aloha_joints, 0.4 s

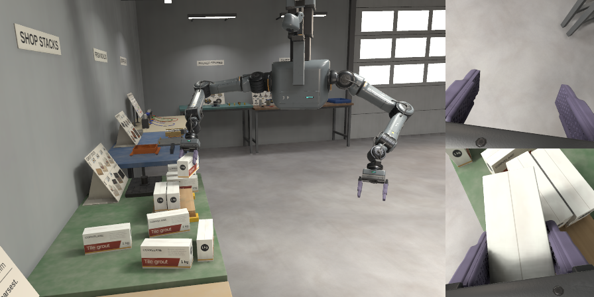R joints 54 84 -80 98 -26 -9 -89, 529 -516 241, 63 6 -77, 9 -100 0, 62. L joints 5 61 -36 101 -21 -27 -111, 490 368 109, 60 -12 -79, -19 -98 0, 94. Torso joints 523. Base. Camera 2085 186 688, -93 -30 -22, -30 95 -4
[0.085, 1.068, -0.634, 1.754, -0.368, -0.475, -1.933, 1.00, 0.950, 1.473, -1.389, 1.708, -0.452, -0.162, -1.558, 0.66, 0.523, 0.000, 0.000, 0.000]

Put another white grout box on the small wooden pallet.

[0.086, 1.067, -0.634, 1.753, -0.369, -0.474, -1.933, 1.00, 1.076, 1.212, -1.441, 1.393, -0.538, 0.055, -1.821, 0.53, 0.523, 0.000, 0.000, 0.000]
